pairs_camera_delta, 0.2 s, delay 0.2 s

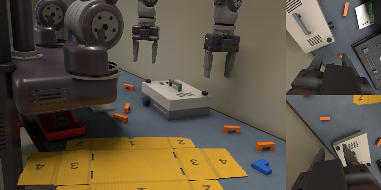R 237 -68 897, -6 95 32, -98 0 -18, 60. L 7 -137 1070, -5 95 31, -98 -10 16, 60. Base. Camera 360, 6 -95 -31

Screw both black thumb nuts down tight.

R: position x=+2 y=+1 z=-5 rotation rx=-0.4 ry=-1.2 rz=-0.7 | L: position x=-7 y=-8 z=+12 rotation rx=+0.6 ry=-8.6 rz=-2.6 | base forward=+0 left=+0 turn_left=+0.0
